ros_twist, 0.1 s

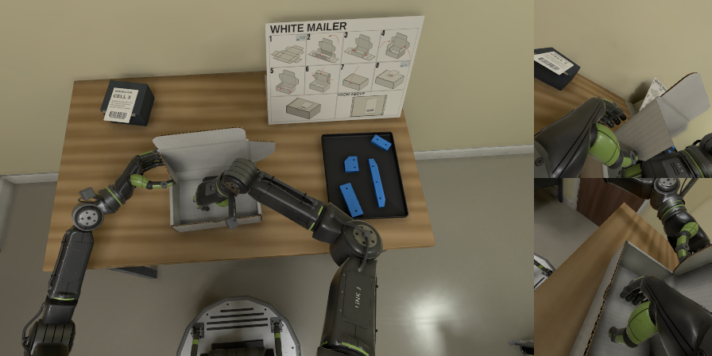R 478 -10 23, -1 -14 -99, 11 98 -14, 56, tips 15 12 124, 21 82 126, 4 83 125, -13 83 121, -28 85 109. L 555 100 131, 6 -98 -18, -100 -6 0, 57, tips 16 -9 125, 21 -81 125, 4 -80 125, -12 -82 121, -27 -83 109. Base. Camera 207 -127 938, 35 -3 -93, -7 -100 0

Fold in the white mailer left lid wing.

right_twist: {linear: {x: 0.000, y: 0.000, z: 0.000}, angular: {x: 0.00, y: 0.00, z: 0.00}}
right_gripper: {position: 0.062}
right_thumb: {thumb_x: 0.000, thumb_y: 0.000, thumb_z: 0.000}
right_index: {index_x: 0.009, index_y: -0.010, index_z: -0.004}
right_middle: {middle_x: 0.000, middle_y: 0.000, middle_z: 0.000}
right_ring: {ring_x: 0.000, ring_y: 0.000, ring_z: 0.000}
right_little: {little_x: 0.000, little_y: 0.000, little_z: 0.000}
left_twist: {linear: {x: 0.006, y: -0.042, z: -0.001}, angular: {x: 0.00, y: 0.00, z: 0.00}}
left_gripper: {position: 0.049}
left_thumb: {thumb_x: 0.001, thumb_y: -0.015, thumb_z: -0.001}
left_index: {index_x: 0.000, index_y: 0.010, index_z: 0.000}
left_middle: {middle_x: 0.000, middle_y: 0.009, middle_z: 0.000}
left_ring: {ring_x: 0.000, ring_y: 0.000, ring_z: 0.000}
left_little: {little_x: 0.000, little_y: 0.000, little_z: 0.000}
cmd_vel: {linear: {x: 0.000, y: 0.000}, angular: {z: 0.00}}
